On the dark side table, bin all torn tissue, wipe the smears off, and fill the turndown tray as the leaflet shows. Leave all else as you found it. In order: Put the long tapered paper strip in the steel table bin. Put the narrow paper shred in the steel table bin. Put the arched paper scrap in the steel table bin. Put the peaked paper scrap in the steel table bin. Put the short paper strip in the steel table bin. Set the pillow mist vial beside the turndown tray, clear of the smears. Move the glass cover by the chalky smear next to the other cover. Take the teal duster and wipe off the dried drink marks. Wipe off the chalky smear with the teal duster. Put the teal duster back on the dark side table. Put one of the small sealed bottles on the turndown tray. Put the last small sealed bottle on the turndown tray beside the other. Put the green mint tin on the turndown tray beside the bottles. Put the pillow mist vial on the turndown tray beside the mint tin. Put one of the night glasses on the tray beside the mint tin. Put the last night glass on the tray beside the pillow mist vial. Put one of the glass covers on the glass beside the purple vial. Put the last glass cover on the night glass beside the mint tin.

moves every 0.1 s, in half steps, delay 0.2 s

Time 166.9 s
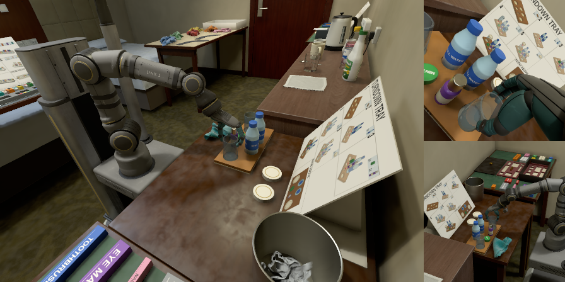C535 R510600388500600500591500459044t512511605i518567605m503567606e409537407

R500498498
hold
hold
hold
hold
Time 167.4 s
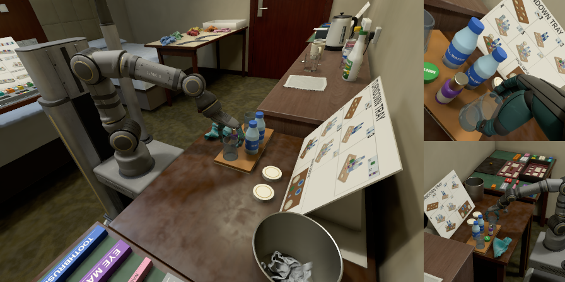C535 R510600388500600500591500459044t512511604i518567605m503567606e409537407

hold
Rt500516498i499489499
Rt500507499i500495499m501497499
R500498498t500499500i500501500m500501500
R500494498500504500500
R500476498500514500500t500499500i500502500m500502500
R503458494500528500500t500498500i500502500m500502500
R511456480500538500500t500497500i500504500m500504500
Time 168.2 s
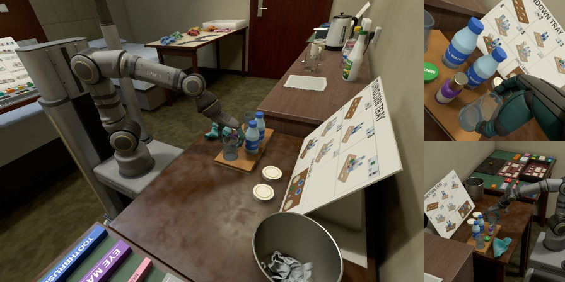C535 R509599388500600500590500457048t512508604i518569605m503568606e409537407

R523466457500546500500t501491500i500509500m500509500
R540482423500558500500t501487500i500513500m500514500
R555492395498570500500t500486499i500514499m500515499
R564500376498580500500t500491499
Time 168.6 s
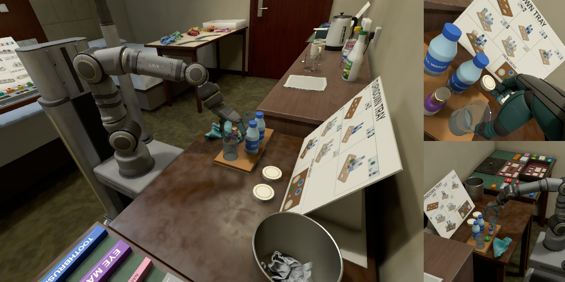C535 R512592383500600500578500437060t512503605i518576606m503575606e415537408

R565506373498584500500
R559520384498584500500m500502500
R550540401498576500500
R538570423498552500500
